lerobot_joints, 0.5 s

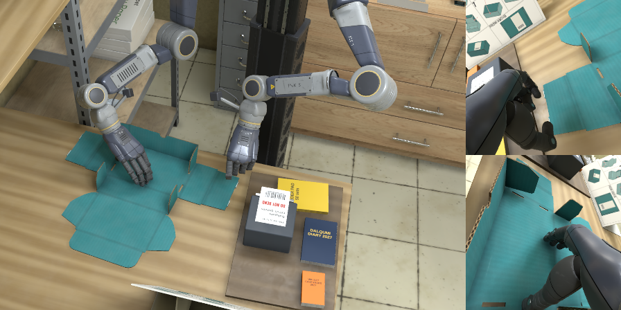R joints -6 27 27 57 27 -86 -100, 496 -157 865, 2 2 -100, 19 98 3, 96, tips 15 -11 122, 21 105 124, 4 106 125, -12 107 121, -28 104 102. L joints 36 64 -128 104 15 -70 120, 410 99 921, -1 -15 -99, -96 -29 5, 26, tips 15 -18 109, 16 -74 107, 6 -44 73, -10 -40 65, -21 -39 59. Torso joints 748. Base. Camera 1413 524 2174, -62 -26 -74, -45 89 6
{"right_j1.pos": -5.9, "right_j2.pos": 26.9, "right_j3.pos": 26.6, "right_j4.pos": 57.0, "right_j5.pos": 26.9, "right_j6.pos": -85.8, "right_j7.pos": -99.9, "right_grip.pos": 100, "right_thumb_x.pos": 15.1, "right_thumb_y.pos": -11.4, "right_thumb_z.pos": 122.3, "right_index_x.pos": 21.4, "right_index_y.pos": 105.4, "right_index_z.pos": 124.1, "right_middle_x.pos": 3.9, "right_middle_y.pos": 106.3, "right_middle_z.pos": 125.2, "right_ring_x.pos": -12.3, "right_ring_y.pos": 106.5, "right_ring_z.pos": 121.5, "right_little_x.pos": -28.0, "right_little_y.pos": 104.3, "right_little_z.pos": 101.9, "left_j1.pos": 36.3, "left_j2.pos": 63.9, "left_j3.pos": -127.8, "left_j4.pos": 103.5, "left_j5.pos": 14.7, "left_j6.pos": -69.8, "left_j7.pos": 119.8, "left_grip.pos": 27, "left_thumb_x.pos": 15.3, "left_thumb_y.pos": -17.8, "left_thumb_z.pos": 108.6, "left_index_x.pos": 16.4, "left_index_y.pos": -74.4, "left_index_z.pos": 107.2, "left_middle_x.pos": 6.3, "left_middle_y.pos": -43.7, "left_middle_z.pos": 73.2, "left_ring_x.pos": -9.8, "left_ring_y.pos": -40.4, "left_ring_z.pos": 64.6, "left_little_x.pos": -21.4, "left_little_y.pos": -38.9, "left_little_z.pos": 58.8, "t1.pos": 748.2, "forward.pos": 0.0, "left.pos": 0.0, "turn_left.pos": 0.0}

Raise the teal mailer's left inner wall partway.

{"right_j1.pos": -5.9, "right_j2.pos": 27.0, "right_j3.pos": 26.2, "right_j4.pos": 55.2, "right_j5.pos": 25.6, "right_j6.pos": -84.8, "right_j7.pos": -99.9, "right_grip.pos": 91, "right_thumb_x.pos": 15.1, "right_thumb_y.pos": -6.5, "right_thumb_z.pos": 123.1, "right_index_x.pos": 21.4, "right_index_y.pos": 105.4, "right_index_z.pos": 124.3, "right_middle_x.pos": 4.2, "right_middle_y.pos": 100.2, "right_middle_z.pos": 127.4, "right_ring_x.pos": -12.3, "right_ring_y.pos": 106.7, "right_ring_z.pos": 121.4, "right_little_x.pos": -27.9, "right_little_y.pos": 104.4, "right_little_z.pos": 101.8, "left_j1.pos": 25.9, "left_j2.pos": 51.2, "left_j3.pos": -109.7, "left_j4.pos": 89.3, "left_j5.pos": 26.2, "left_j6.pos": -93.4, "left_j7.pos": 135.5, "left_grip.pos": 30, "left_thumb_x.pos": 16.3, "left_thumb_y.pos": -16.8, "left_thumb_z.pos": 106.7, "left_index_x.pos": 16.4, "left_index_y.pos": -77.4, "left_index_z.pos": 107.2, "left_middle_x.pos": 6.3, "left_middle_y.pos": -43.7, "left_middle_z.pos": 74.2, "left_ring_x.pos": -9.8, "left_ring_y.pos": -40.4, "left_ring_z.pos": 65.6, "left_little_x.pos": -21.4, "left_little_y.pos": -38.9, "left_little_z.pos": 59.7, "t1.pos": 745.9, "forward.pos": 0.0, "left.pos": -0.1, "turn_left.pos": 0.0}
